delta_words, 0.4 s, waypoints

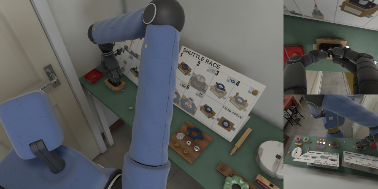R -219 870 882, 0 100 0, 71 0 -70, 12, tips 0 -20 159, 15 14 160, -15 16 160. Base. Camera 930, -5 76 65, 100 6 0

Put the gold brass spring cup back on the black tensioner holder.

R down 1 close 4t500502499i500498499m500498499 B500500500
